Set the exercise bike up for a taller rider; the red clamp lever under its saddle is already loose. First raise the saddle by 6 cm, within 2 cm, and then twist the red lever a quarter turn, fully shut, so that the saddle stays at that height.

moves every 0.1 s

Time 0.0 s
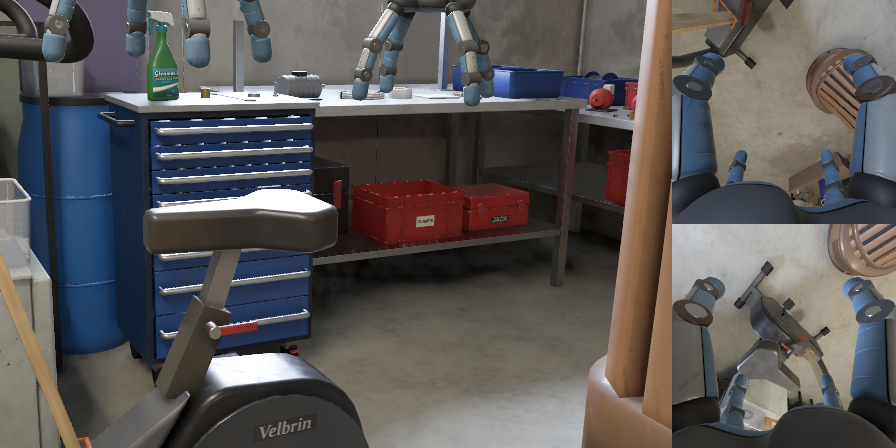C513 R532523557500600500412500452195t500390679i609500679m500609679r391500679e625460511 L454508472500600500588500547195t500610679i610500679m500390679r390500679e553454445

R500499498 L500500498
R500500498
R499503498e497503501 L499503498e498503502
R499506499e497507502 L499507499e498507502
R499510499e498510502 L499511499e498511502
R500513499e498513501 L499514499e498514501
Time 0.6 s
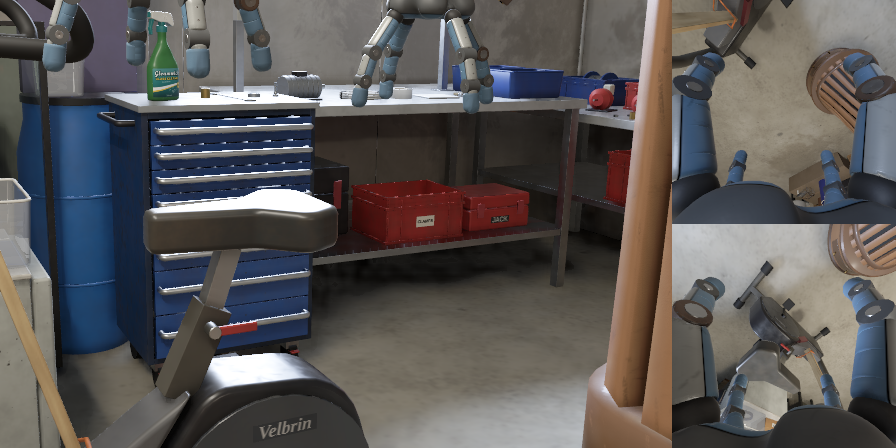C513 R531526557500600500412500452195t500390679i609500679m500609679r391500679e625463511 L454512472500600500588500547195t500610679i610500679m500390679r390500679e553457445

R500517498e498517501 L500517498e498517501
R500520498e498519501 L500520498e499520501
R500522498e498521500 L500523498e498522500
R500524499e497521500 L500525498e498522500
R499523499e497521500 L499523498e498521501
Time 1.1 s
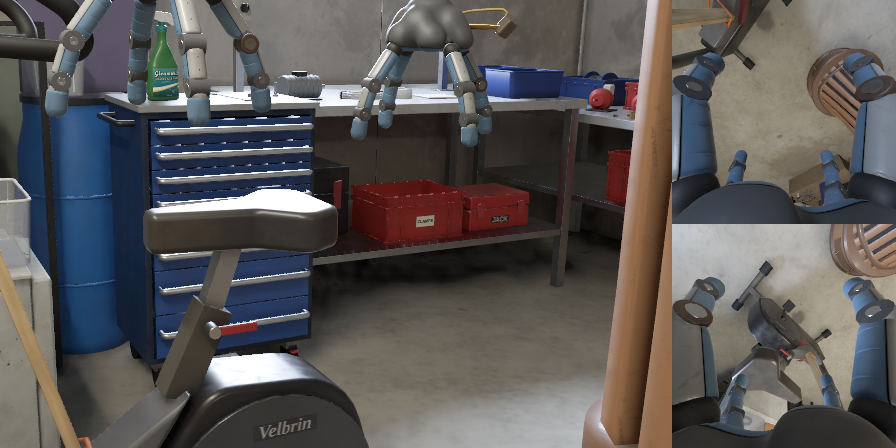C513 R532538557500600500412500453195t500390679i609500679m500609679r391500679e625474510 L454524472500600500588500547195t500610679i610500679m500390679r390500679e553468444

R499520498e497520501 L499520499e498520502
R499518498e498519501 L500519499e498520502
R500518498e498519501 L500519498e499520501
R500517498e498519501 L500518498e499519502
R500519499e498519501 L500519499e498520502
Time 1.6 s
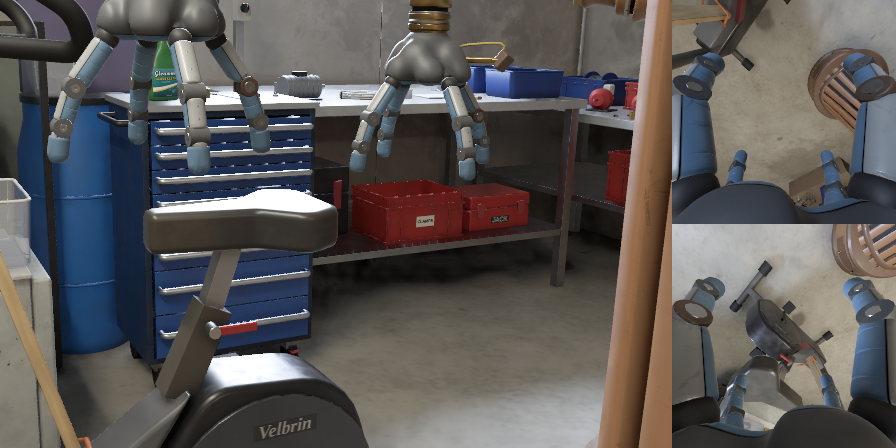C513 R532549557500600500412500452195t500390679i609500679m500609679r391500679e625485510 L454535472500600500588500547195t500610679i610500679m500390679r390500679e553480444

R500520499e498520501 L500521499e498521501
R499519499e498520501 L499521498e498520501
R499520498e498520501 L499520498e498520501
R500520498e498519501 L500519498e498520501
R500519498e498519501 L500519499e499519501
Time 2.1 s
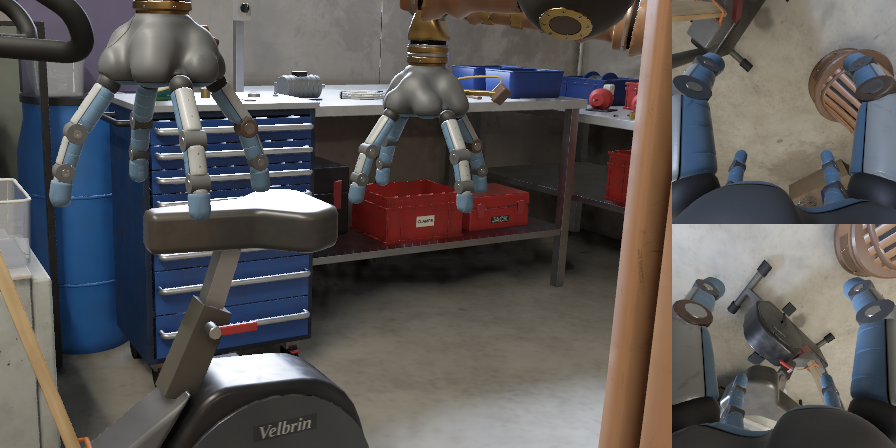C513 R532561557500600500412500452195t500390679i609500679m500609679r391500679e625496510 L454546472500600500588500547195t500610679i610500679m500390679r390500679e553491444

R500517499e498519501 L500519499e498519502
R500518499e498519501 L500519499e498520502
R499518499e498519501 L499519498e498520502
R499520499e498520501 L499520498e498520501
R500520498e498520501 L500520499e499520501
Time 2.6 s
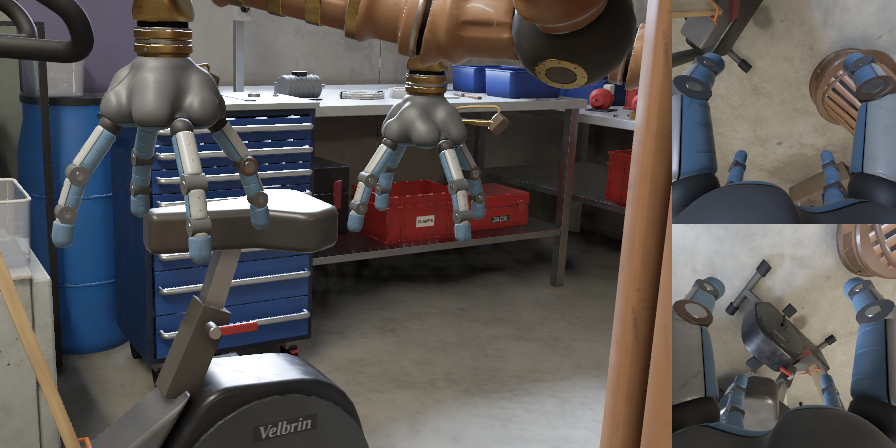C513 R531572557500600500412500452195t500390679i609500679m500609679r391500679e625507510 L454557472500600500588500547195t500610679i610500679m500390679r390500679e553502444

R500519498e498520501 L500519499e499520501
R500519499e498520501 L500520499e498520501
R500519499e498519501 L499520498e498520502
R499519499e498519501 L499520498e498520501
R499518499e498519501 L500519499e499519501
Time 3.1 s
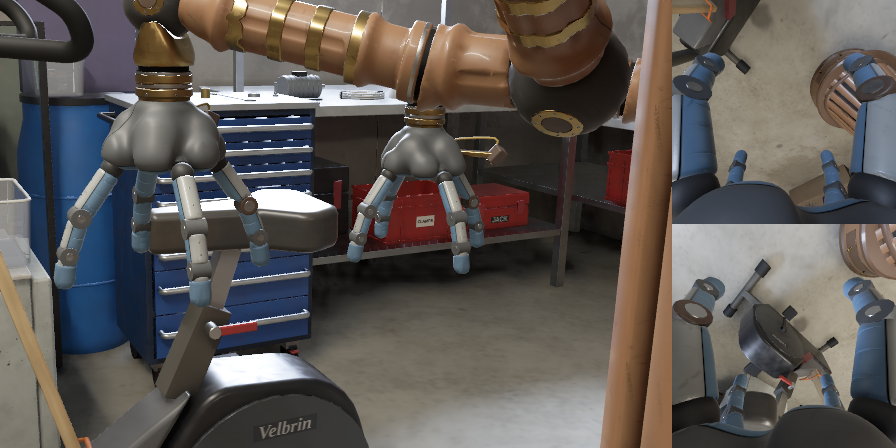C513 R532583557500600500412500453195t500390679i609500679m500609679r391500679e625518510 L454568472500600500588500547195t500610679i610500679m500390679r390500679e553513444

R500519498e498519501 L500520499e499520501
R500519498e499520501 L500520499e498520501
R500519499e498520501 L500519498e498520502
R500519499e498520501 L500519499e498520502
R500519499e498520501 L499520499e498521501
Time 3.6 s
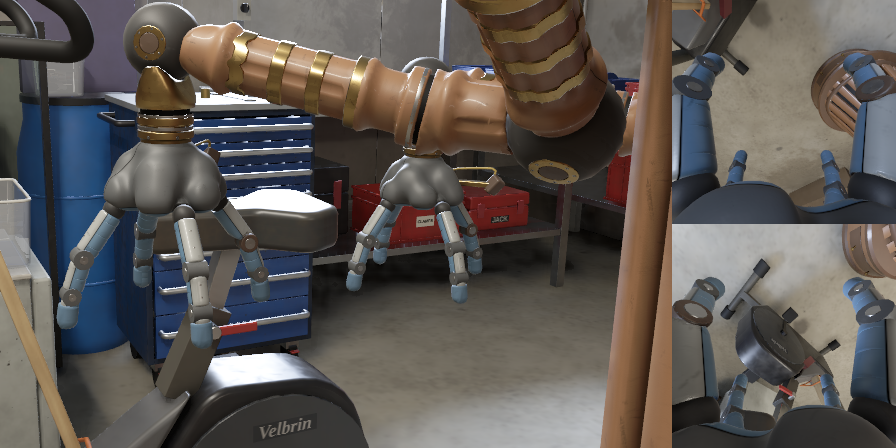C513 R532594557500600500412500452195t500390679i609500679m500609679r391500679e625529510 L454579472500600500588500547195t500610679i610500679m500390679r390500679e553524444

R499520499e498520501 L499521499e498521501
R499520499e498520501 L500521498e499520501
R500520498e498520501 L500520499e499520501
R500519498e498520501 L500519499e498520501
R500517499e498519501 L500517499e498520502
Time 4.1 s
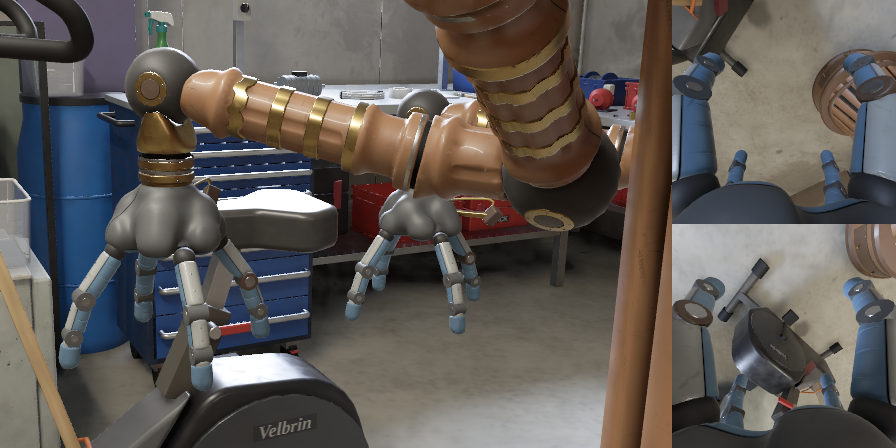C513 R532605557500600500412500452195t500390679i609500679m500609679r391500679e625541510 L454590472500600500588500547195t500610679i610500679m500390679r390500679e553535444

R500514499e498518502 L499515498e498518503
R500510499e499514502 L499511499e498514503
R500506499e498508501 L500507499e499509502
R500502499 L500503499e499504501
hold
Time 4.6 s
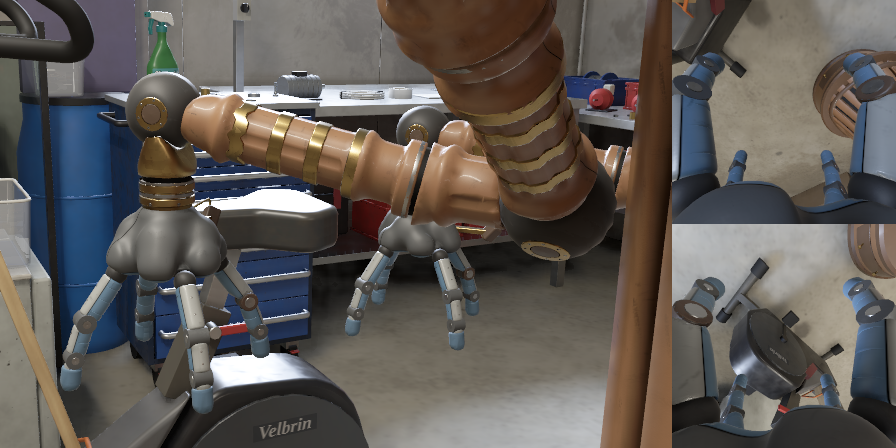C513 R532611557500600500412500452195t500390679i609500679m500609679r391500679e625547511 L454596472500600500588500547195t500610679i610500679m500390679r390500679e553542445

hold
L499501500501500500500t500499500i499500500m500501500r501500500
R498498501502501503500t500506500i494500500m500494500r506500500 L501503504504499500500t500494500i494500500m500506500r506500500e504489506
R497494502503501506500t500512500i489500500m500489500r511500500 L503505510508498500500t500488500i488500500m500512500r512500500e509479510
R495490503505502510500t500511500i489500500m500489500r511500500 L505507517512496500500t500489500i488500500m500512500r512500500e511482506
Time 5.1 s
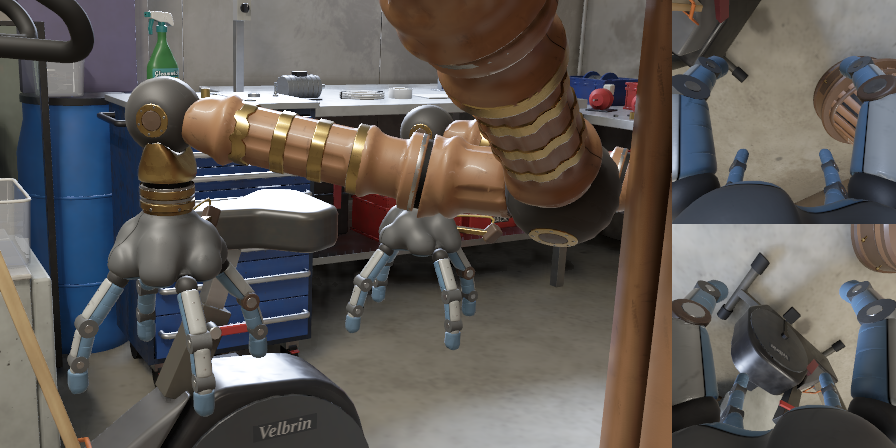C513 R531609558495600502412497453186t500397679i603500679m500603679r397500679e627548510 L454597475500600506587497549186t500603679i603500679m500397679r397500679e555537447

R494489504506503513500t500508500i489500500m500489500r511500500 L506510521516495500500t500492500i489500500m500511500r511500500e511491499
R493488505507503514500t500505500i491500500m500491500r509500500 L506512523518495500500t500495500i489500500m500511500r511500500
R493487505507502514500t500505500i496500500m500496500r504500500 L507512524518495501500t500495500i489500500m500511500r511500500
R494487505507502514500t500502500i500500499m500500499r500500499 L506512524518494501500t500494500i489500500m500511500r511500500e511508486
R494488505507503514500t500504501i486500501m500486501r514500501 L507512524518494500500t500492500i489500500m500511500r511500500e510510485
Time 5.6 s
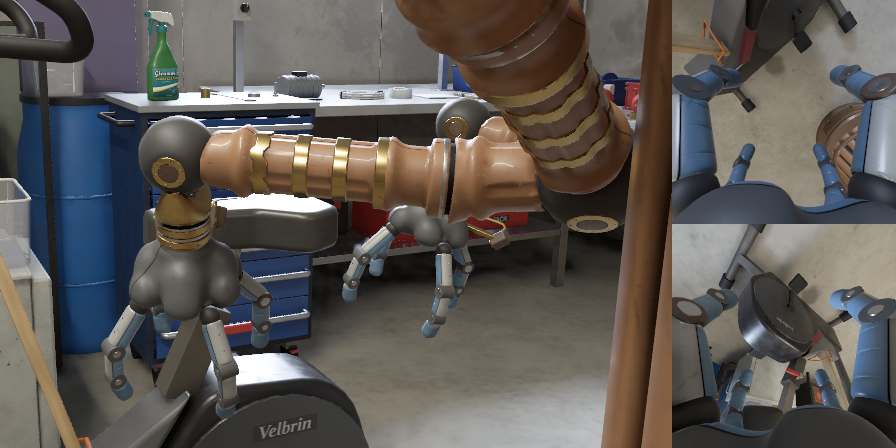C513 R526603561471595514412480456164t500408679i592500679m500592679r408500679e636556501 L458603489497593536582482554156t500591679i585500679m500415679r415500679e562536444

R493488505507503514500t500498500i499500500m500499500r501500500 L506512524518495500500t500492500i489500500m500511500r511500500e510505488
R493488504507503514500t500501500i497500500m500497500r503500500 L507512525519495500500t500491500i488500500m500512500r512500500
R493489505507503514500t500501499i505500499m500505499r495500499 L507512525519495501500t500491500i488500500m500512500r512500500
R493488505507503514500 L508513525518495501500t500491500i488500500m500512500r512500500
R493488505508503514500 L507513525518495500500t500491500i488500500m500512500r512500500
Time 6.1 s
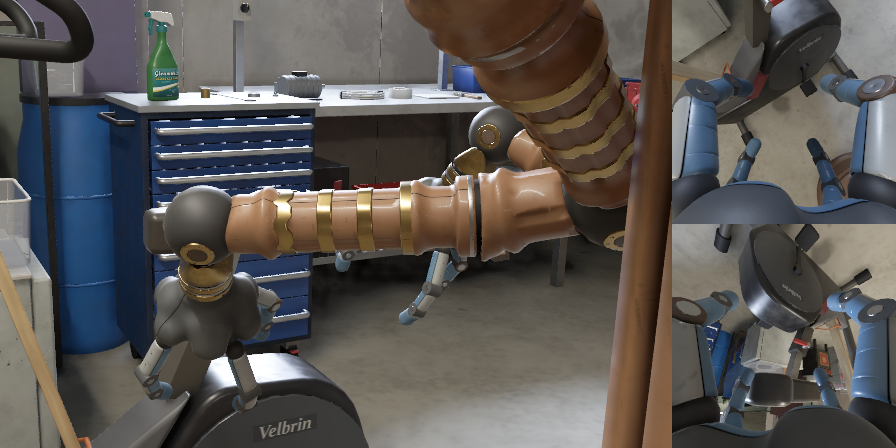C513 R522596565449582527418463457159t500410679i588500679m500588679r412500679e640565488 L461609504492577563577464553123t500576679i567500679m500433679r433500679e567537438

R493488504508503514500 L507513525519495500500t500491500i488500500m500512500r512500500
R493488505507502514500 L507513525519495501500t500489500i488500500m500512500r512500500
R493488505507502514500 L507513525518495501500t500488500i487500500m500513500r513500500
R493489505507503514500 L507513525518495501500t500488500i487500500m500513500r513500500
R492489505507503514500 L507512525519494500500t500487500i487500500m500513500r513500500
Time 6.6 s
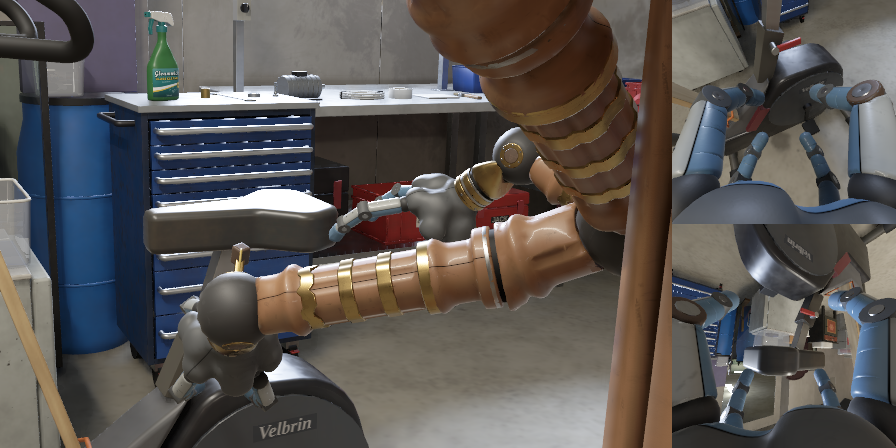C513 R518589569432562539427448455160t500410679i589500679m500589679r411500679e640574473 L464616519485552584573448545087t500559679i548500679m500452679r452500679e568543431

R492489505507503514500 L507513525519494500500t500487500i494500500m500506500r506500500
R492489505507503514500 L508513526518495501500t500487500i494500500m500506500r506500500
R493488505507503514500e493511479 L507514525518495501500t500491499i498500499m500502499r502500499
R493488505507503515500e494509482 L508513526519495500500t500493497i485500495m500514495r514500495
R492488505508503515500 L508514526519494500500t500498500i498500500m500502500r501500500
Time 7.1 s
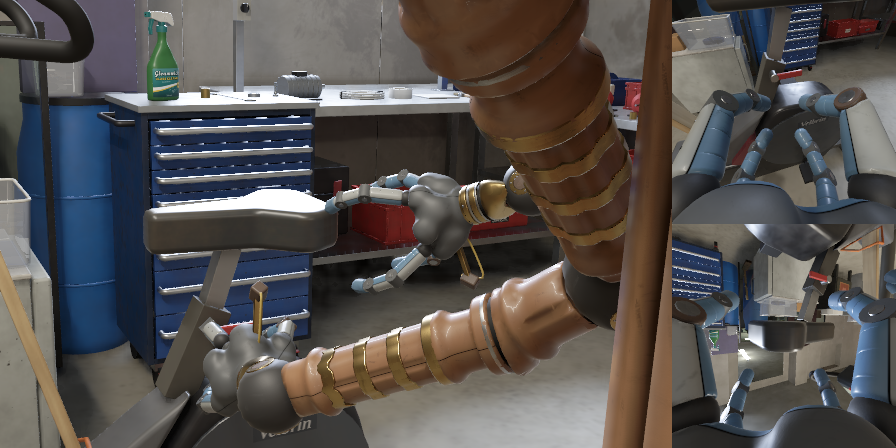C513 R513582573421536549440436452160t500410679i589500679m500589679r411500679e636581462 L468622535476521595569435532057t500541678i536500678m500464678r464500678e563554425

R492489505507503514500 L507514525517494500500t500498499i497500499m500503499r503500499
R494491504505503511500 L505511519514496500500t500489496i487500494m500513494r513500494
R496494502504502508500 L504507513510497501500t500498501i504500501m500497501r497500501
R498496500 L503503507506499501500t500498500i497500499m500503499r503500499
L501500502502500500500t500504503i510500504m500490504r490500504
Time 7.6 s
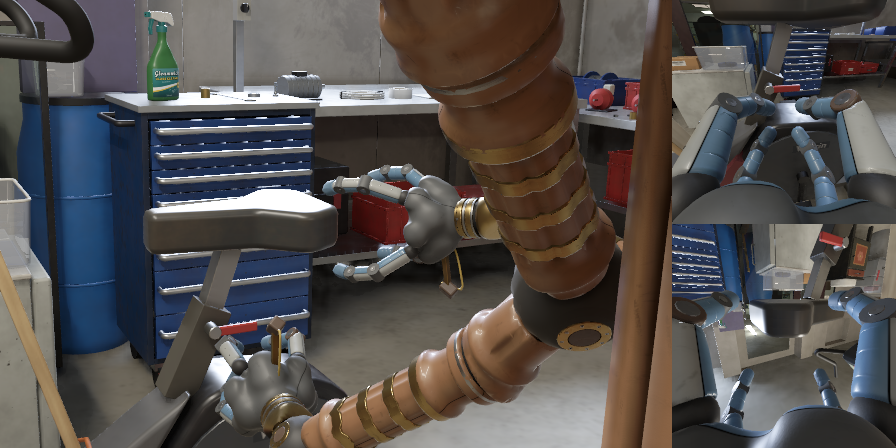C513 R510578575418518555450431448160t500410679i589500679m500589679r411500679e634583457 L470626544469500595567430522047t500536677i531500676m500469676r469500676e553558428

hold
hold
R499499499
hold
L500499499
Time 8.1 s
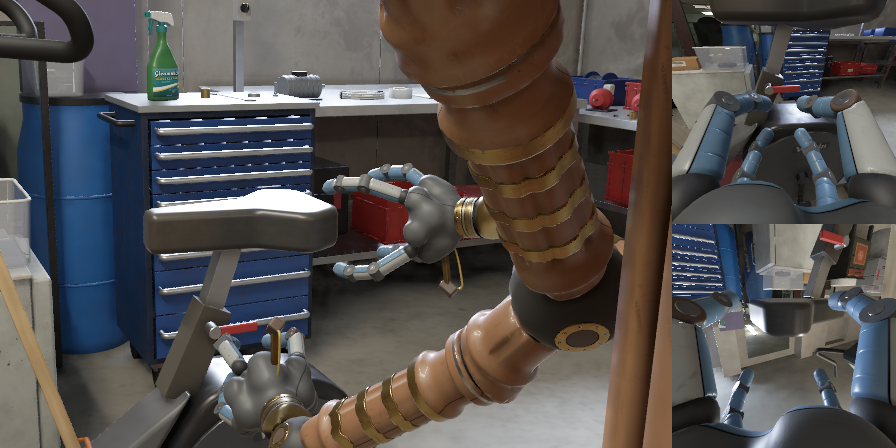C513 R510578575418518555450431448160t500410679i589500679m500589679r411500679e634583458 L470626544469500595567429522055t500538679i537500679m500463678r463500679e553558428

hold
hold
R492500503 L499498501
R484502509 L499498503
R475505515e495489531 L498499506
R470506519 L497498508
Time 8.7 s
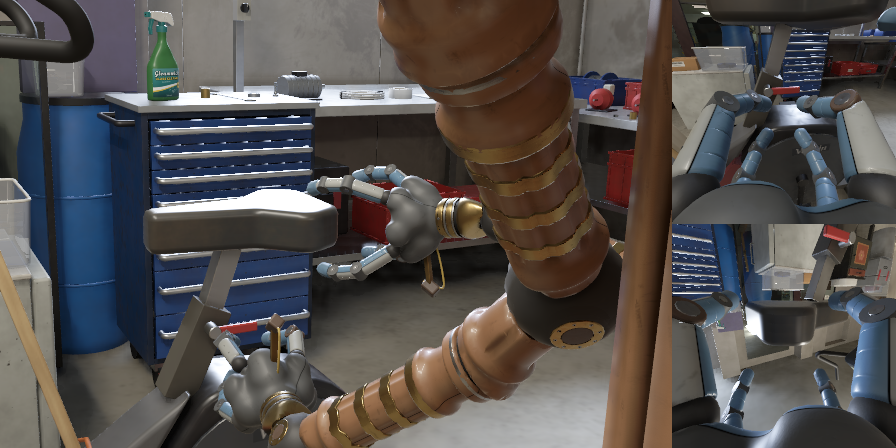C513 R502579581418518554450431448160t500410679i589500679m500589679r411500679e632580465 L469626547469500595567429522055t500538679i537500679m500463678r463500679e552558429

R467505521501500501500 L496497510
R467505521t500506500i497500500m500497500r503500500 L496497512
R471504518t500511500i491500500m500491500r509500500 L497498513
R476504514t500513500i488500500m500488500r512500500 L496498512
R482503510t500508500i488500500m500488500r512500500 L496497513
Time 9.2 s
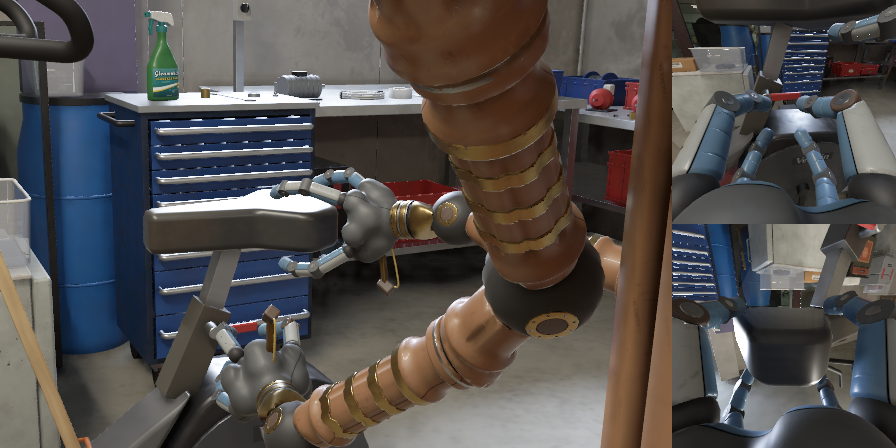C513 R486582591418517554451430447138t500422679i580500679m500579679r420500679e623573482 L467625554469500595567429522055t500538679i537500679m500463678r463500679e548557433

R488501507t500504500i488500500m500488500r512500500 L495497513
R494500503t500503500i488500500m500488500r512500500 L496498513
R498500500t500505500i488500500m500488500r512500500 L496498512
Rt500507500i488500500m500488500r512500500 L496498512
Rt500510500i488500500m500488500r512500500 L496498513
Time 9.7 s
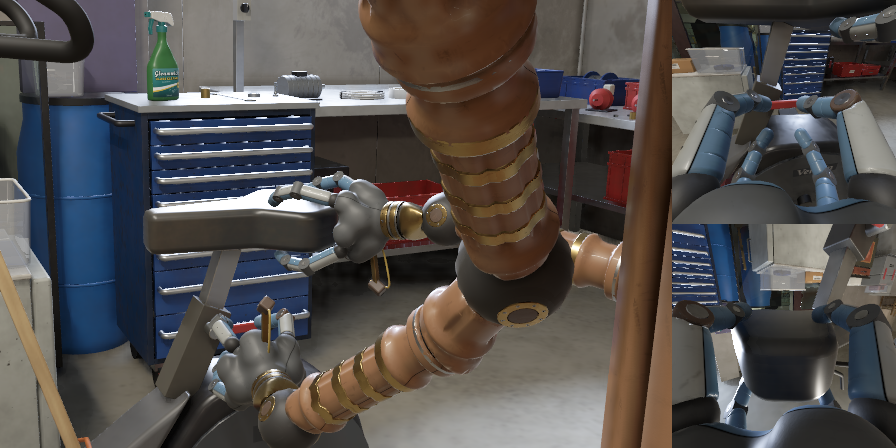C513 R484583592418517554451430447112t500430679i563500679m500562679r438500679e620572485 L465625562469500595567429522055t500538679i537500679m500463678r463500679e542556437

Rt500512500i501500500m500488500r512500500 L495498513
R500497499t500512500m500501500r499500500 L496499512
R501493500t500505499i490501498m501492498r508499498 L495499512
R503486501t500517496i468501492m501473492r527498492 L496498512
R506475502t500529491i453501484m501457484r543498484 L496498511
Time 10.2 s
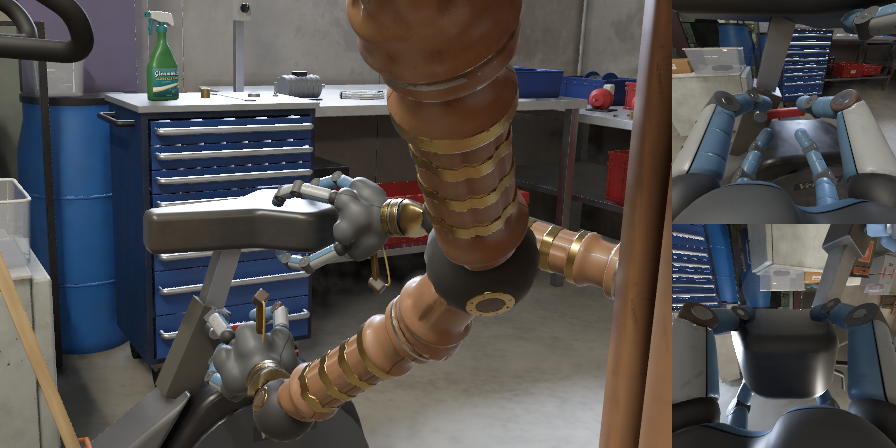C513 R484582592418518554451429449096t500434679i562495679m498550677r448503677e620572484 L462625569469500595567429522055t500538679i537500679m500463679r463500679e536555442

R511464504t500536489i449503481m501458482r543498482 L497497509
R514454506m504465484 L498496506
R515446505m507470486r532492485 L499496504
R513453504 L498497503
R510464503 L499498502
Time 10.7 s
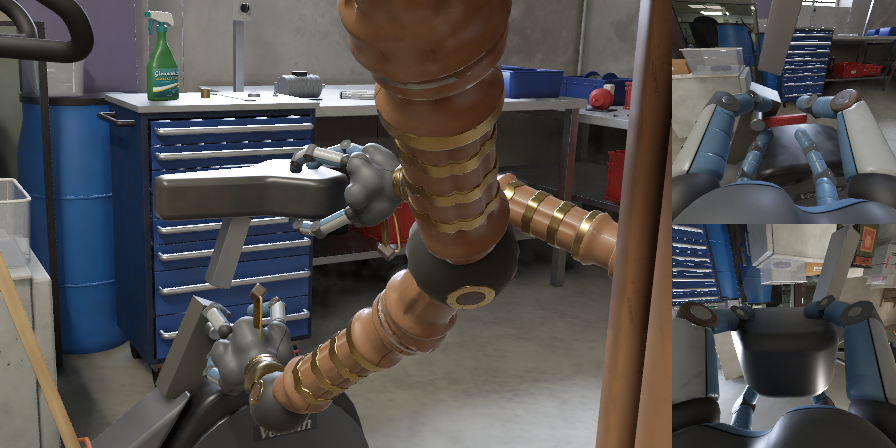C513 R488568595417516554453427450087t500434679i559489678m492541674r458510675e622571485 L461624574469500595567429522055t500538679i537500679m500463679r463500679e531554444

R507475501
hold
hold
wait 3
L500496497
hold
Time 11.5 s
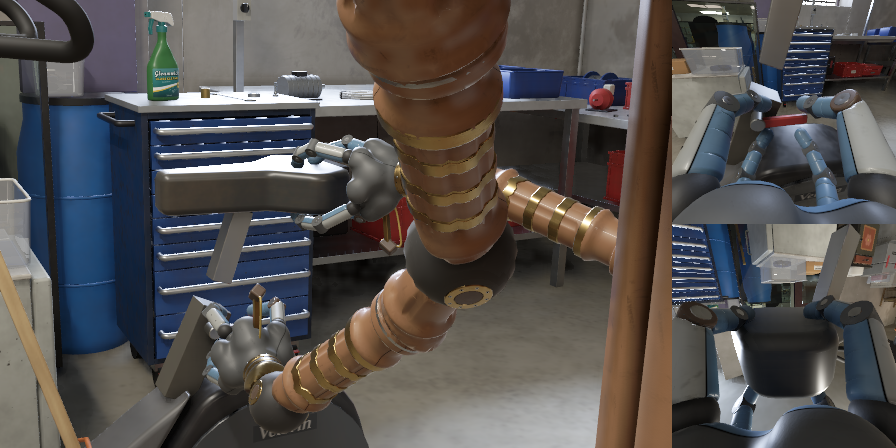C513 R489566595417516554453427450087t500434679i559489678m492541674r458510675e623571486 L461624574469500595567429522055t500538679i537500679m500463679r463500679e531554444

L500497497
hold
hold
L500497499t500497500i498500500m500501500r501500500
L499497500t500492500i493500500m500507500r507500500
Lt500488500i489500500m500511500r511500500
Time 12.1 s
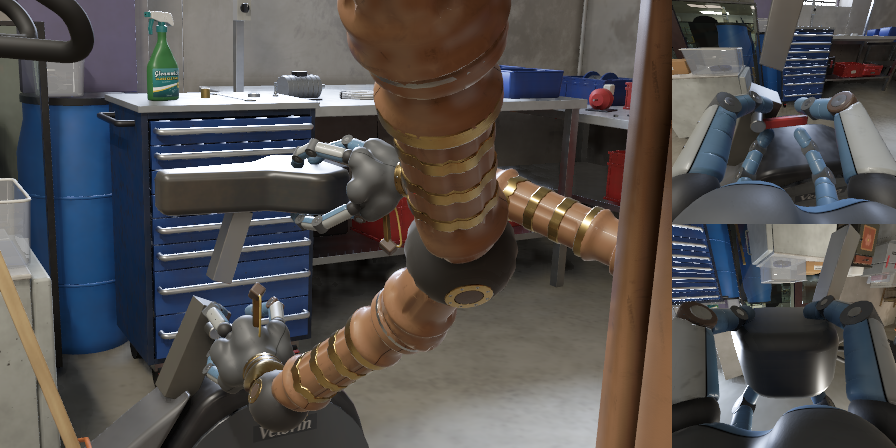C513 R489566595417516554453427450087t500434679i559489678m492541674r458510675e623571486 L461624574469500595567429522046t500532679i533500679m500466679r466500679e531554445

L499497499500499500500t500487500i488500500m500512500r512500500
L500497499t500494500i489500500m500511500r512500500
L500498499500500501500t500495500i495500500m500500499r501500500
L500500499497500507500t500497499i497500499m500504498r504500498
L500503498493500514500t500491495i490500494m501513493r513501493
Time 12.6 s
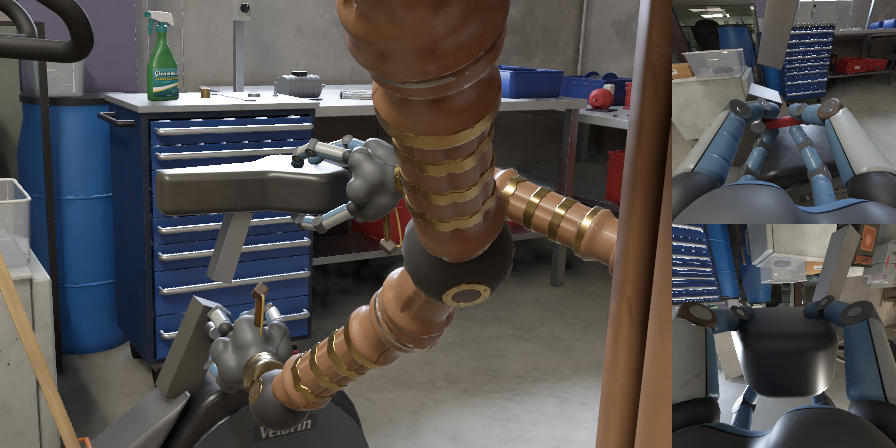C513 R489566595417516554453427450087t500434679i559489678m492541674r458510675e623571486 L460625574468501595572435525028t500522679i522500678m499475678r476500678e531554445

L499506497491500517500t500488493i484500491m501518491r518500491
L499509496490500517500t500483491i483500490m502521489r518500490
L498511495490500517500t500479488i481499488m504525486r521501487
L496511495490500518500t500477486i478498485m506525485r523503485
L495510494490500518500t500478487i479497486m507522486r522504486
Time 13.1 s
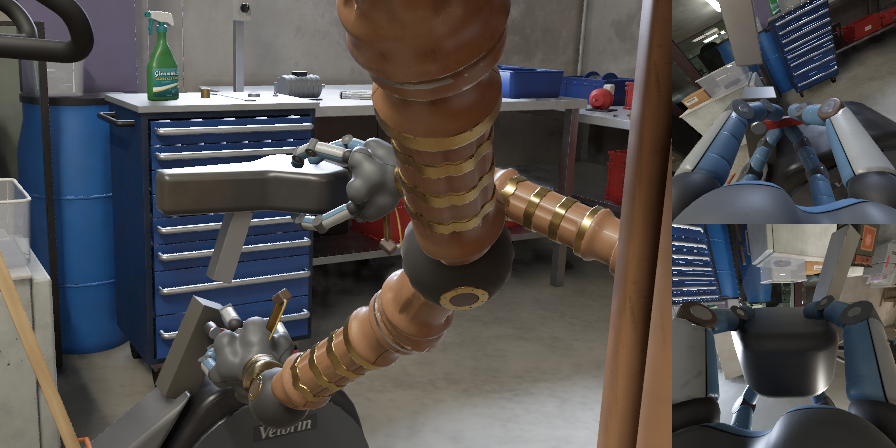C513 R489566595417516554453427450087t500434679i559489678m492541674r458510675e623571486 L460628574467506594588466533020t500521678i517503675m496482676r482498675e530555444

L495509493489499518500t500479487m507520487r521505487
L494508493489499518500i480496487m508520488r521506487
L493507492489499518500
R505484500 L492507491489499518500t500478487i479495487m509521487r522507486e496499504
L491507491490499518500
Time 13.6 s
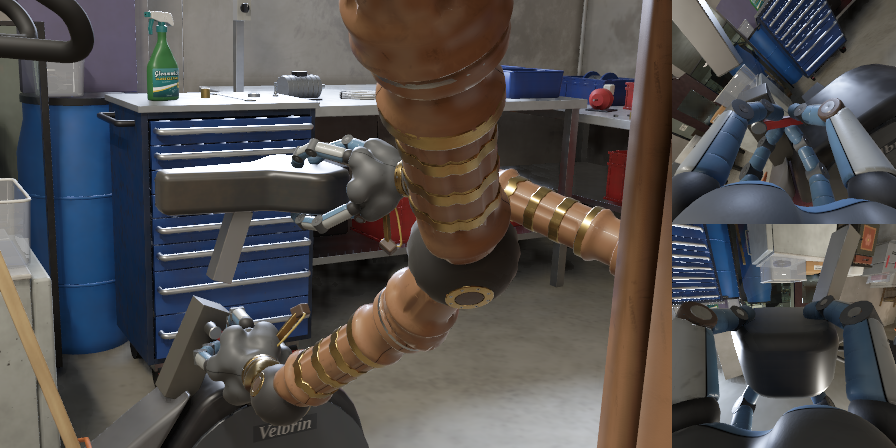C513 R489566595417516554453427449087t500434679i559489678m492541674r458510675e623571486 L458631574464512593593501536020t500522678i517503675m496482676r482498676e532554444

L490506491490499518500
L489505490489499518500t500478486m510521487r522509486
L488505489489498518500
L487504489490498518500m511520488r521509486
L487503489490499518500
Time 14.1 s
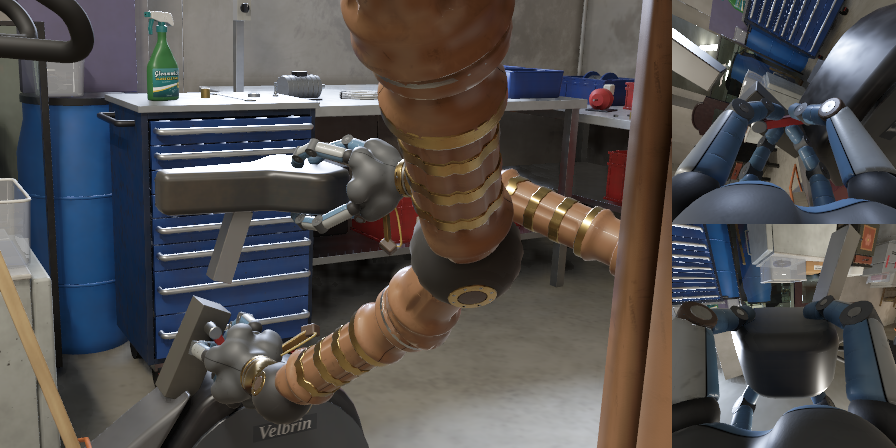C513 R489566595417516554453427449087t500435679i559489678m492541674r458510675e623571486 L455633572460515590587537532020t500522679i517504675m497483676r482499675e532554444

L487502489490499518500t500476485i478493485r522510485
L486500488490498518500
L485499488490498519500
L484498487490498519500t499475484i477491485m510519488r522511485
L485497487491498517500t500476486i475494483m502523484r524501484
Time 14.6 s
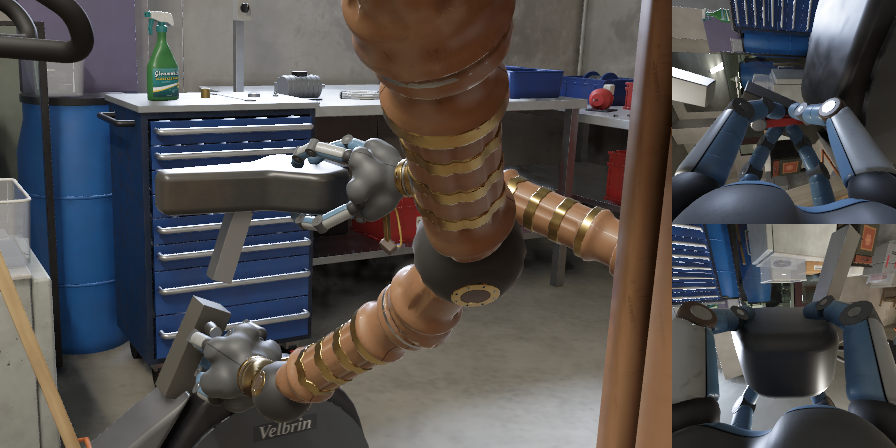C513 R489566595417516554453427450087t500435679i559489678m492541674r458510675e623571486 L452634570455517587570568523019t500523679i518506676m498484675r483499675e533554444

L487496489495498510500
L489497489498498504500
hold
Lt500476486i476494484r521503486
R504490500t500527493i463508488m504478491r523493490 L489497490t500482490i482496489m503516490r516502490
R504491500t500510499i487503498m502492498r508497498 L490497491t500494497i494498497m501505497r506501497
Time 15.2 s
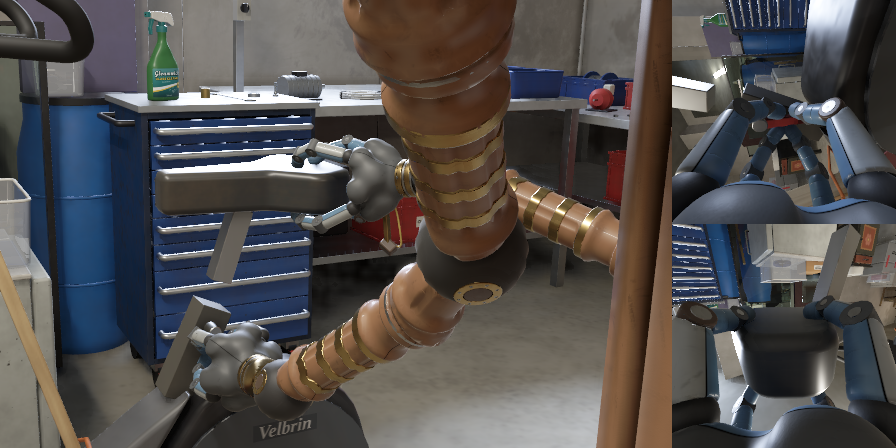C513 R489566595417515554454427449087t500435679i558489678m491541675r458510675e623571486 L452633570454518587566572521019t500524679i517507675m496486674r484498674e534553444

R503493500t500499500i501500500m501500500r500499500 L493498492t500500499i500499500m500499500r499500500
R502495499t500498500i502500500m501501500r499500500 L495498494t500500499i501498500m500498500
R501498499t500499500i503501500m501502500r498500500 L498499497t500499499i501498499m500497500r498499500
R500500499t500500499i503502500m501503500r498500500 L499500498t500498498i501497499m500497500r497499500
R501501498t500497500i506504500m503509501r492498501 L501500497t500502498i505496500m500493501r493500501
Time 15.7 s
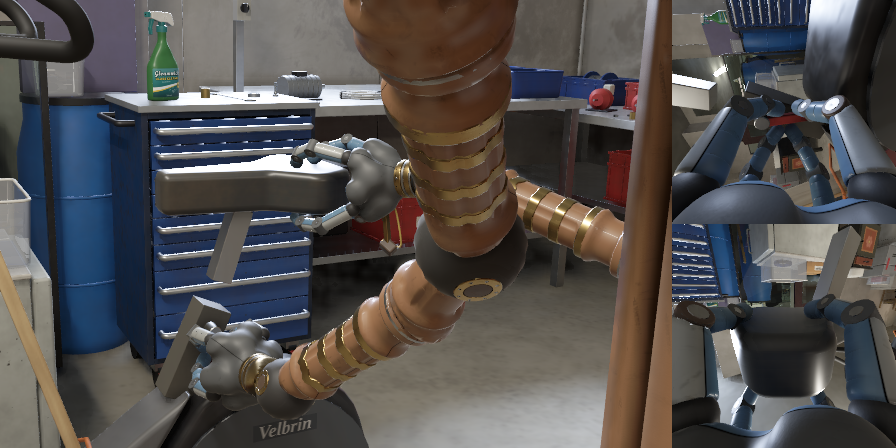C513 R488566595417516554452429448094t500430679i561488678m491543675r456510675e622571486 L452633570453517586565573522026t500529680i520508676m496483674r482497674e533552445

R508500495t500490500i511507500m505526503r476496502 L506498490t500508498i515495502m502485503r485501503
R516499489t500483500i514508500m506539502r469492503 L511495479t500511498i520494502m503483504r484502503e524499491
R526498481t500483500i517507500m506533502r471493502 L518491466t500507500i513495502m503487503r487502503e538497484
R532497476t500485500i517504500m504522501r477495501 L523490457t500502501i505497501m502492502e546498476
R533496474t500486500i518503500m502515501r481497500 L524490452t500499501i500499501
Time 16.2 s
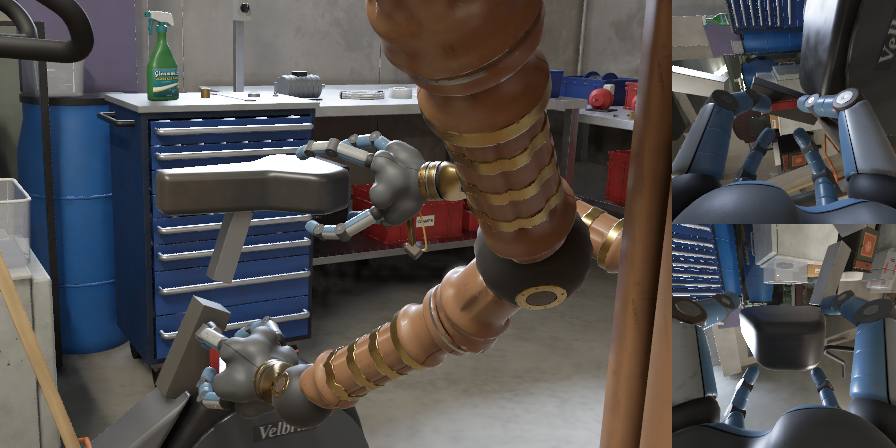C513 R500566588418516555451430448157t500409679i582498679m499585679r419502679e629576476 L460630557453518586565573521055t500539679i538500678m499465678r464500678e550552437

R532497474t500490500r486499500 L523490454
R533498475t500496500i507501500m501505500r492499500e508513463 L518492463r499500500
R532498476t500502500e496516458 L513494473
R525498480t500504500e492513465 L507496486
R518498485t500504500 L502498495
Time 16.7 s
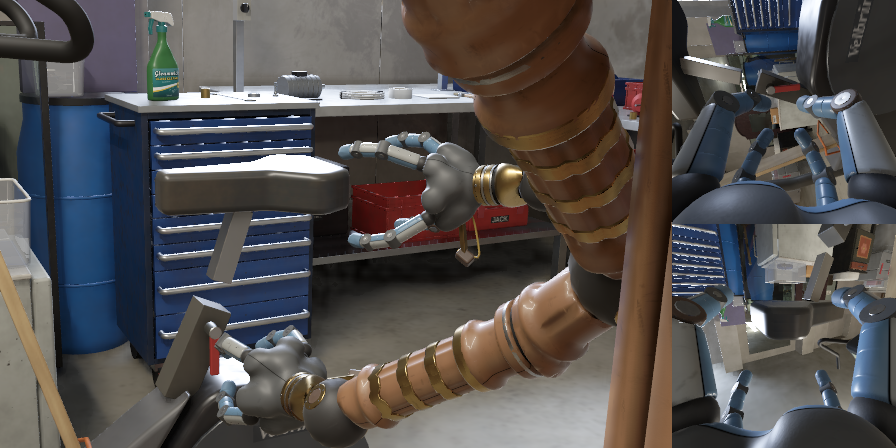C513 R517565576418516555451431448172t500402679i595500679m500594679r405500679e630584454 L469627539453517586565573521056t500538679i538500679m500463679r463500679e565551425

R509499492t500503500
hold
hold
hold
L500499499
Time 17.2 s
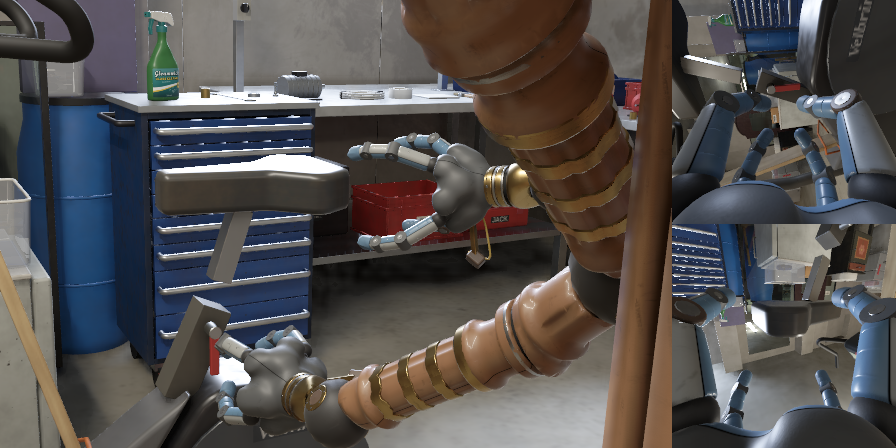C513 R520565574418517555451430448169t500405679i595500679m500594679r405500679e629585451 L469627539452517586565573521056t500538679i538500679m500463679r463500679e566551425

hold
R500498498
R500497497
hold
hold
hold
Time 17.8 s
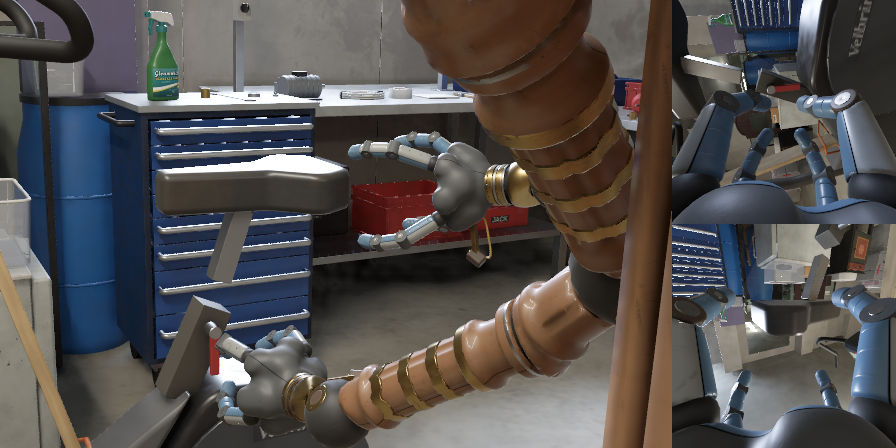C513 R520565574418517555451430447169t500405679i595500679m500594679r405500679e629585450 L469627539452517586565573521056t500538679i538500679m500463679r463500679e566551425

hold
hold
hold
hold
hold
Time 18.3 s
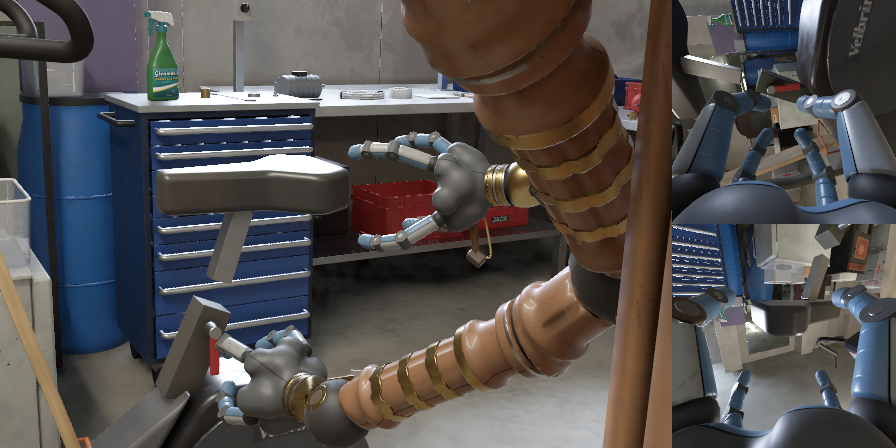C513 R520565574418517555451430447169t500405679i595500679m500594679r405500679e629585451 L469627539452517586565573521056t500538679i538500679m500463679r463500679e566551425

done
